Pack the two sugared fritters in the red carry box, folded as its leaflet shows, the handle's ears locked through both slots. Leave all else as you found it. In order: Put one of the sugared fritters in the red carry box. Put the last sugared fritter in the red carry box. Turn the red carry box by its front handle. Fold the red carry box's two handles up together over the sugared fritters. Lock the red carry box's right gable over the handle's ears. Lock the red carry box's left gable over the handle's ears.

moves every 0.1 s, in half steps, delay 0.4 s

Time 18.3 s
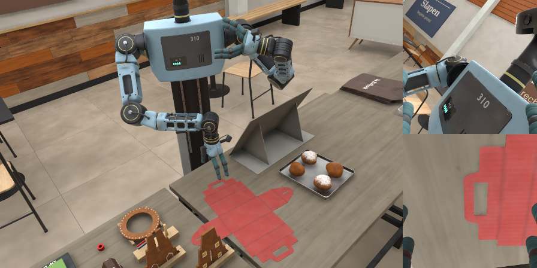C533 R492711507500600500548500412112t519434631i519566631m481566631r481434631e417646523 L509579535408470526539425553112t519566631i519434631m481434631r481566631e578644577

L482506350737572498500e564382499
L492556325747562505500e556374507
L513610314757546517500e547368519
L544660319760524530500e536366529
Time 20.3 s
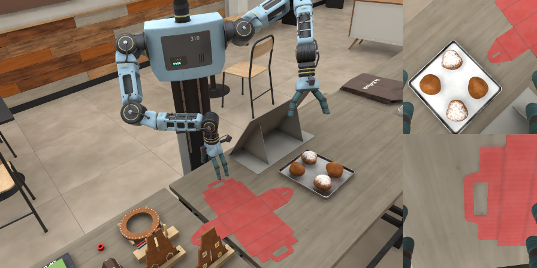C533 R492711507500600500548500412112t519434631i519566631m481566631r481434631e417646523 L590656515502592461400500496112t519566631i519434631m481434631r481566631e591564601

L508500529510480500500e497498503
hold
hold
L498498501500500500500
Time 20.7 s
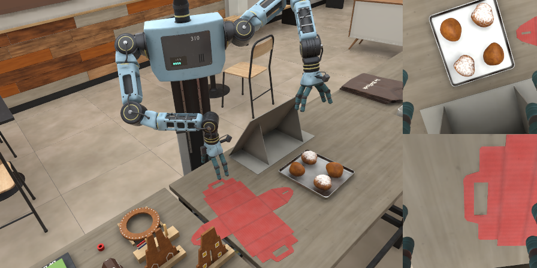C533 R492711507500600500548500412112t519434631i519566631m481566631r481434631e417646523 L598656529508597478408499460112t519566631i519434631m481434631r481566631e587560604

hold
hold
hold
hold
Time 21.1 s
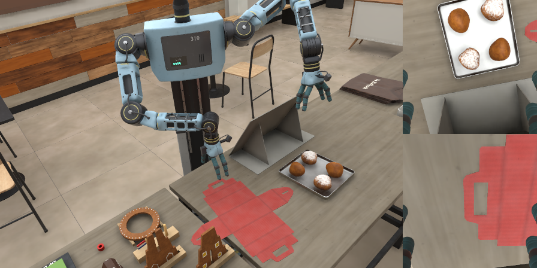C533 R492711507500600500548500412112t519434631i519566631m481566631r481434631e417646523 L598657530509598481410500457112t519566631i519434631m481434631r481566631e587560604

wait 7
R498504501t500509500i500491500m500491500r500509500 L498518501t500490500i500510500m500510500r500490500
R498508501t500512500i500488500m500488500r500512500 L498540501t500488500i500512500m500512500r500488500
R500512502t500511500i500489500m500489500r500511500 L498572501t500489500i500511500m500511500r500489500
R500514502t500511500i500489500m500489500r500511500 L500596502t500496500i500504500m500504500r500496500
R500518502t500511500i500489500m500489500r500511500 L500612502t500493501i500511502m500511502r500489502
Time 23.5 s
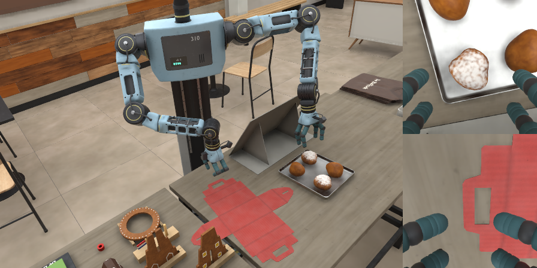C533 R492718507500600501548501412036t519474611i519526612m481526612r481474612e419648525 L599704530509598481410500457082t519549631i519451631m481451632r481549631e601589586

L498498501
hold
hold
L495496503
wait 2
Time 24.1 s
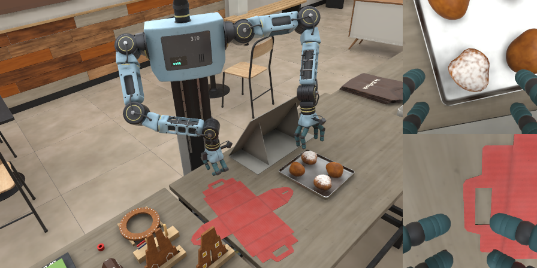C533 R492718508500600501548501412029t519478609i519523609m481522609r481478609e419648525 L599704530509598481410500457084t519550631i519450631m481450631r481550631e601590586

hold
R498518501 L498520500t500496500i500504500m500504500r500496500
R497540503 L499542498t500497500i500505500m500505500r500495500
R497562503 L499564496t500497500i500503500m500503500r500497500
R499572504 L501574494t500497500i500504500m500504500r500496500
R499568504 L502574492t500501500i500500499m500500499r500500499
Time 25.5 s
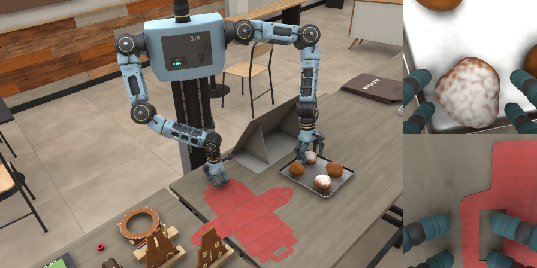C533 R492736508500600501548501412028t519478609i519522609m481521609r481478609e425650529 L599725527509598481410500457075t519546631i519455631m481455631r481545631e600607579

Rm500501501r500499501
hold
Rt500499501 Lt500494500i500506500m500506500r500494500
Lt500488500i500512500m500512500r500488500
Ri500500502 Lt500488500i500512500r500488500
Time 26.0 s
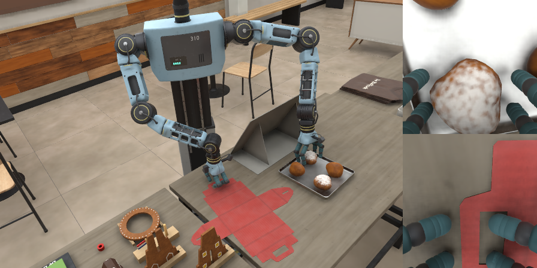C533 R492736508500600500548500412028t519478608i519522608m481521608r481478608e425650530 L599726527509598481410500457076t519546631i519454631m481454631r481546631e599608579

Rm500502502r500499502 Lt500488500i500512500m500512500r500488500
Rr500498502 Lt500496500i500504500m500504500r500496500
Rt500499502 Lt500497499i500504499m500504499r500496499
Lt500497499i500505499m500504499r500496499
Rm500502502
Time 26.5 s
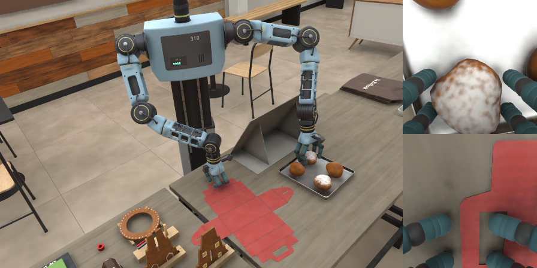C533 R492736508500600500548500412028t519478608i519522608m481521608r481478608e425650530 L600726527509598481410500457055t519535631i519464631m481464631r481536631e599608579

Lt500498500
Lt500498500m500503500r500497500
Lm500503500
Lm500503500r500497500
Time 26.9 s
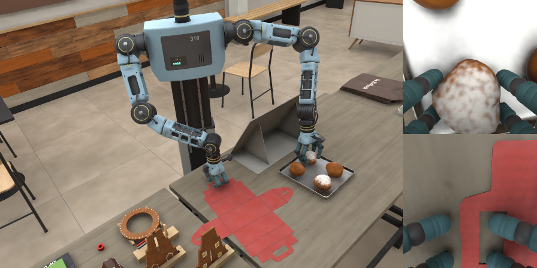C533 R492736508500600501548500412027t519478609i519522609m481522609r481478609e425650529 L600726527509598481410500457046t519531631i519469631m481469631r481531631e599608579

Lt500498500i500503500m500503500r500497500
Rt500505501i500495501m500496501r500504501 L500486502
Rt500505500i500495500m500495500r500505500 L500460502m500503500r500497500
Rt500505500i500495500 L496430499t500498500i500504500
Rt500505500i500495500m500495500r500505500 L491404496500502500500r500497500
R496508501t500505500i500496500m500496500r500505500 L475398482500506500500t500498500m500503500
Rt500504501i500496501m500496501 L449408463500512500500r500496500
Rt500504501i500496501m500496501r500504501 L423434441500516500500m500504499r500496499
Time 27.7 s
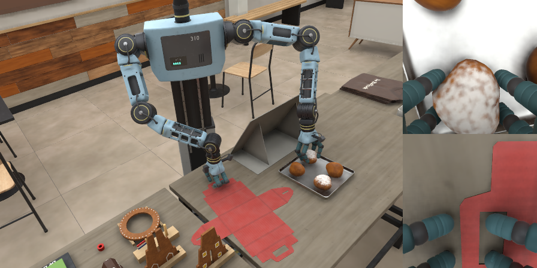C533 R492736508500600501548500412020t519482609i519518609m481518609r481481609e425650530 L600722528509598481410500457044t519530631i519469631m481470631r481530631e600603581

Rt500504501i500496501m500496501r500504501 L402462426500520500500t500497499
R496506501500502500500t500504501i500496501m500496501r500504501 L392484417500524502500i500504499
Rt500499501i500501501m500498501r500504501 L385494412500526502500t500498500
Rt500500501i500500501m500500501r500500501 L386498410500526500500
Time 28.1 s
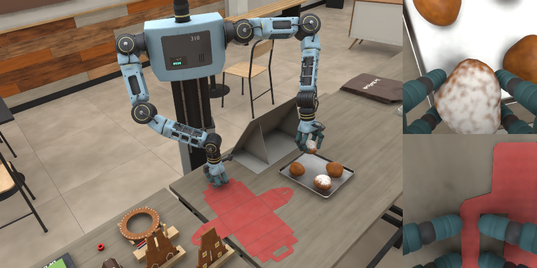C533 R492736508500600500548500412009t519488608i519513608m481513608r481487608e425650530 L595706524509598480408500460043t519529631i519471631m481470631r481530631e601595583

Rt500502498i500498498m500498498r500502498 L383500411500524500500t500498500e475584431
R496506501t500503498i500495497m500495497r500504497 L383500411500524500500e469578423
Rt500504497i500494496m500494496r500506496 L383500411498526500500r500497500
R496504501 L383498411498526500500
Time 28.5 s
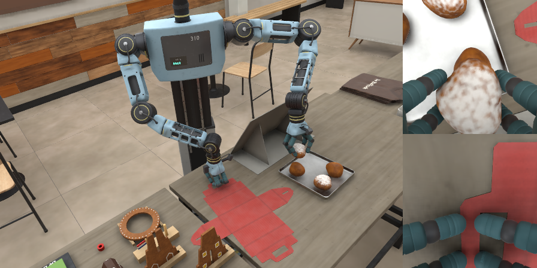C533 R492736508500600500547500412006t519489609i519511609m481511609r481490609e425650530 L577703510506598479404500473041t519528631i519471631m481471631r481529631e599607576

R496502501 L385498412498526500500
R496498501 L385498412498524500500m500503500
R496496501 L385498412500524502500
R496494501 L383498411500526502500e419536407
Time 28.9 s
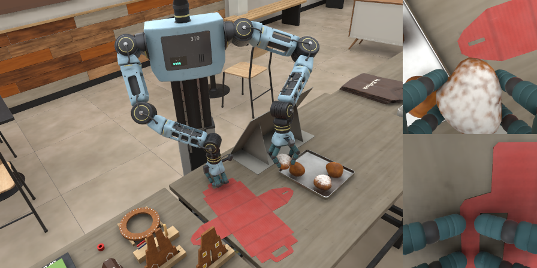C533 R492736508500600500547500412006t519489608i519511608m481511608r481489608e425650530 L558704494503598479401500487040t519528631i519472631m481471631r481529631e593620562

L383498413498526501500e413526408
L383498413498526500500
L385498413498524500500
L392510419498522500500
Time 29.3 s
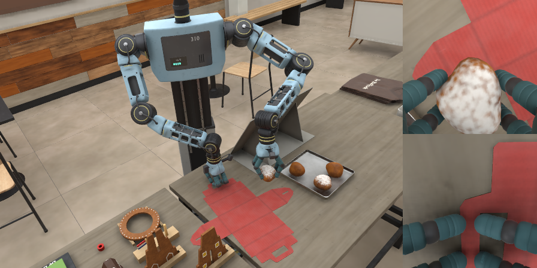C533 R492736508500600500547500412006t519489608i519511608m481511609r481490609e425650530 L539704479499598479400500502040t519528631i519472631m481472631r481529631e581629547

L404530428498520500500
L428548448498516500500
L457554472
L484546490
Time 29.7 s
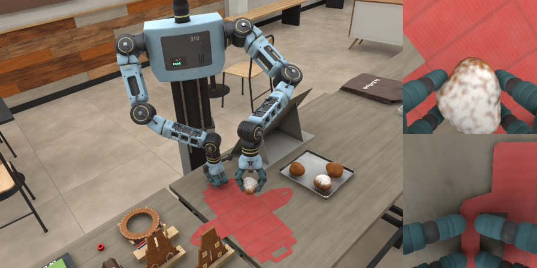C533 R492735508500600500547501412006t519490608i519511609m481511609r481490609e425650530 L520704464496598480401500517040t519528631i519472631m481472631r481529631e564632532

hold
hold
L501502502
hold
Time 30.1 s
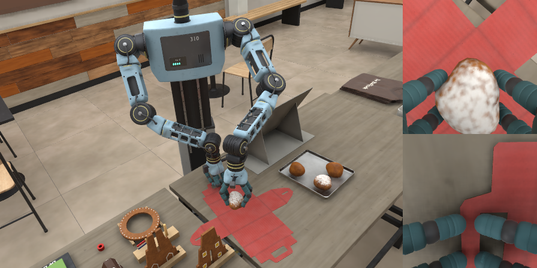C533 R491735508500600501547501412006t519490608i519511609m481511609r481490608e425650530 L508712455495598480403500525040t519528631i519472631m481472631r481529631e550634527

hold
hold
hold
hold
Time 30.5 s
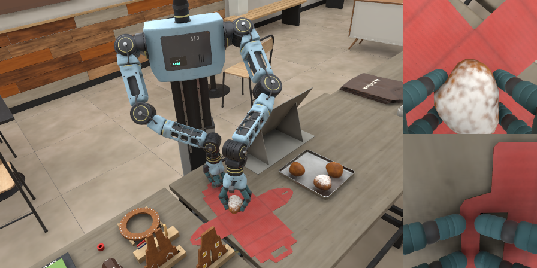C533 R492735508500600501547501412006t519490608i519511609m481511609r481490609e425650530 L508714455495598480403500525040t519528631i519472631m481472631r481529631e550635527

L501500504
hold
hold
L500498502
hold
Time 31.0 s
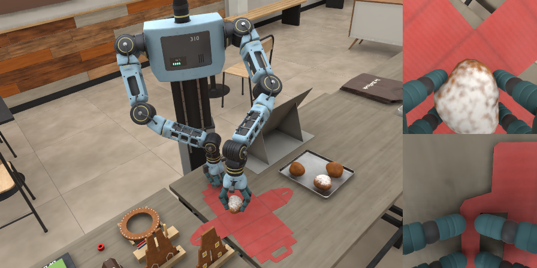C533 R492735508500600501547501412006t519490608i519511609m481511609r481490609e425650530 L508714455495598479403500525040t519528631i519472631m481472631r481529631e550635527

hold
L500516502
L500534502
L499552504t500498500
L497554503
L499546504
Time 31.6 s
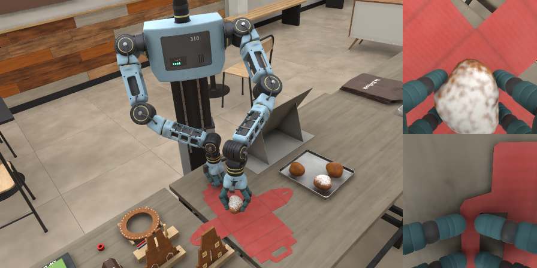C533 R492735508500600501547501412006t519490608i519511609m481511609r481490609e425650530 L509715455495598479403500525040t519528631i519472631m481472631r481529631e549635527

L499530504r500496500
hold
L500504502i500504500m500503500
Lt500498500r500497499
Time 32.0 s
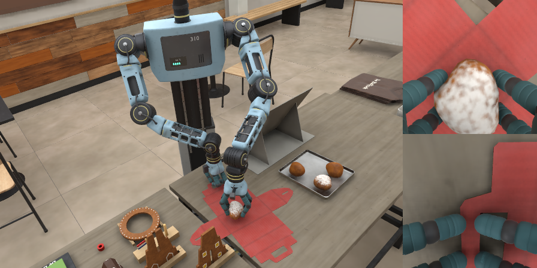C533 R492735508500600501547501412006t519490608i519511609m481511609r481490608e425650530 L509724455495598480403500525040t519527631i519472631m481472631r481529631e543637528

Lr500497499
Lm500504499
Lt500497499r500496499
Lt500499500i500501500m500502500r500499500
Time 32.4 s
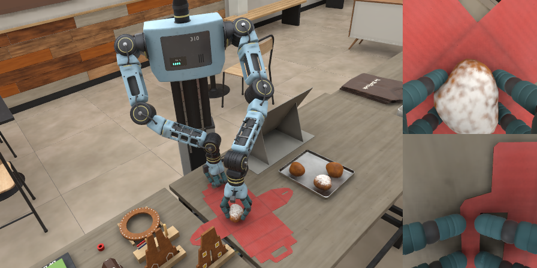C533 R492735508500600501547501412006t519490608i519511609m481511609r481490608e425650530 L509726455495598480403500525039t519527631i519472631m481472631r481528631e542638528

Lt500509501i500492501m500492501r500508501
Lt500520501i500481501m500481501r500519501
Lt500521500i500479500m500479500r500521500
Lt500515499i500484499m500484499r500516499
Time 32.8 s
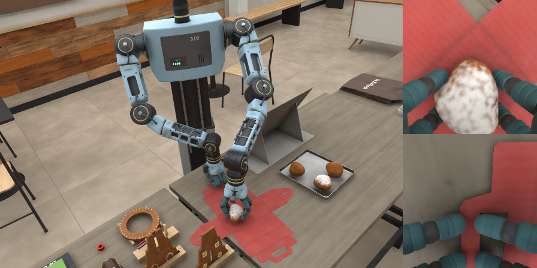C533 R492735508500600501547501412006t519490608i519511609m481511609r481490608e425650530 L509726455495598479403500525038t519527631i519472631m481473631r481527631e542638528

hold
hold
hold
hold
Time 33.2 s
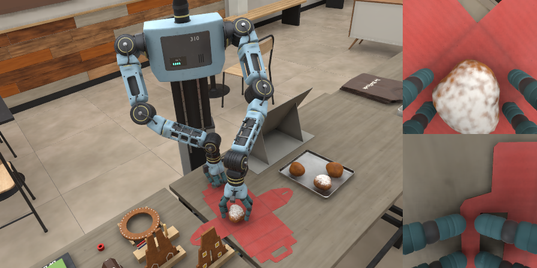C533 R492735508500600501547501412006t519490608i519511609m481511609r481490608e425650530 L509726455495598479403500525079t519548632i519453632m481454632r481547632e542638528

hold
L499486504
L501462506e533488498
L502432509
Rt500503499m500493495 L507408514
L524402522498496501500
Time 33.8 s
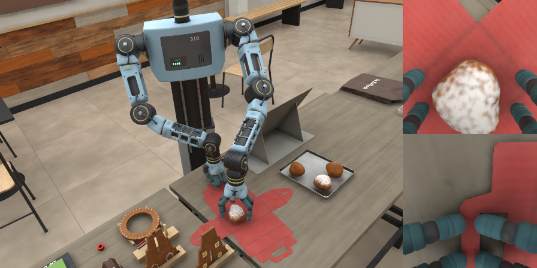C533 R492735508500600501547501412006t519490608i519511609m481511609r481490608e425650530 L508726455495598480403500525084t519550631i519450631m481450631r481550631e542638528

L552408533496492501500
L585432542494486501500
L609460550492482500500e609480560
L625484556490478500500e604478572
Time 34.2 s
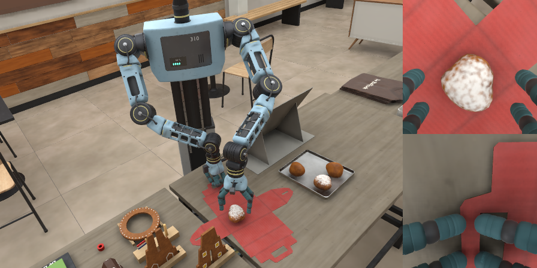C533 R492735508500600501547501412006t519489609i519511609m481511609r481490609e425650530 L510713456495598479403500525084t519550631i519450631m481450631r481550631e553635528

L630498557488476499500e597476578
L632502558488476499500
L630502557490476500500
L630502557490476500500
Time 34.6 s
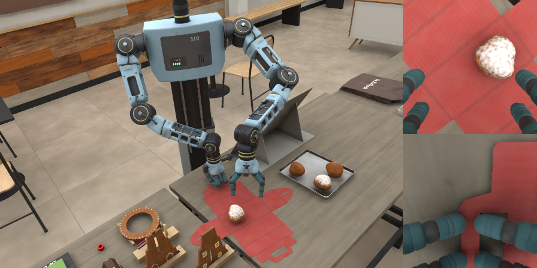C533 R492735508500600501547501412006t519489609i519511609m481511609r481489609e424650529 L526704464497596473401501515084t519550631i519450631m481450631r481550631e572631538

L631502555490476500500
L631502555488476497500
L629502555488478497500
L628502557488478499500
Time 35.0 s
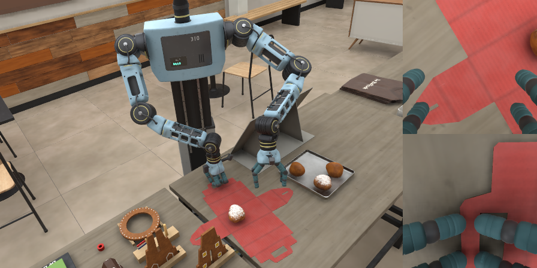C533 R492735508500600501547501412006t519489609i519511609m481511609r481489609e425650530 L548705473501594466400501501084t519550631i519450631m481450631r481550631e586627552

L629502555488476499500
L627502554488476499500
L623502553490478500500
L608502548490482498500
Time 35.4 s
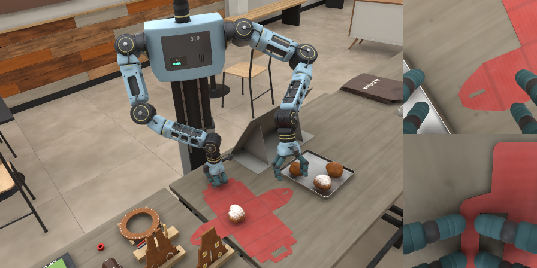C533 R492735508500600501547501412006t519489609i519511609m481511609r481489609e424650529 L571705482506592460401501488084t519550631i519450631m481450631r481550631e594619566

L584500536492486498500
L552498524494490499500
hold
L507498506
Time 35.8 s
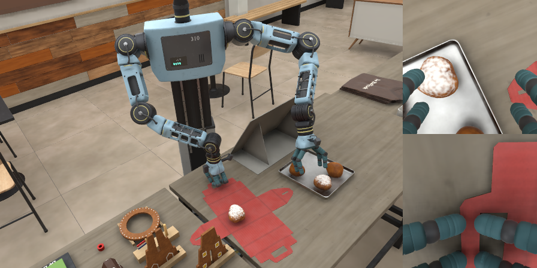C533 R492735508500600501547501412006t519489609i519511609m481511609r481489609e424650529 L592706490511589456403500475084t519550631i519450631m481450631r481550631e599610574

hold
hold
hold
hold
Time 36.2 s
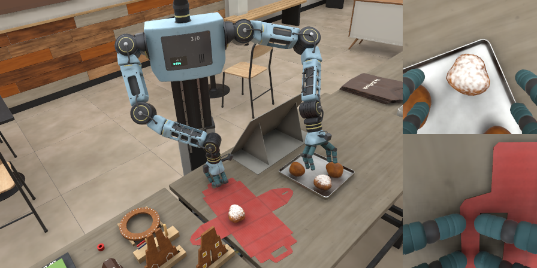C533 R492735508500600501547501412006t519489609i519511609m481511609r481489609e424650529 L599706493514588454404499471084t519550631i519450631m481450631r481550631e599608576

hold
L495498503
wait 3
L499518496t500496500i500504500m500504500r500496500
L500538490t500498500e491530477
L502558482t500497500
L505568479t500497500i500504500m500504500r500496500
